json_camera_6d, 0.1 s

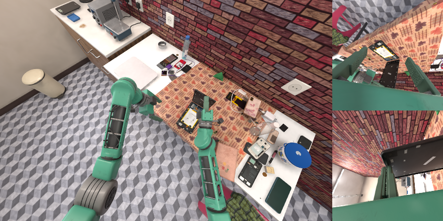R 214 -80 587, 10 -98 18, 15 19 97, 0. L -36 -1 617, 50 32 80, -6 -92 40, 104. Base. Head 8 67. Camera 728, 0 -40 -92
{"right": {"position": [0.214, -0.080, 0.587], "rotation": [0.983, 0.073, -0.170, 0.154, 0.191, 0.970], "gripper": 0.000}, "left": {"position": [-0.036, -0.001, 0.617], "rotation": [-0.864, 0.244, 0.441, -0.055, -0.915, 0.399], "gripper": 0.104}, "base": [0.000, 0.000, 0.000], "head": [0.141, 1.162]}

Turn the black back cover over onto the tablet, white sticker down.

{"right": {"position": [0.215, -0.079, 0.595], "rotation": [0.983, 0.073, -0.171, 0.154, 0.190, 0.970], "gripper": 0.000}, "left": {"position": [-0.036, -0.001, 0.617], "rotation": [-0.864, 0.244, 0.441, -0.055, -0.915, 0.399], "gripper": 0.104}, "base": [0.000, 0.000, 0.000], "head": [0.141, 1.162]}
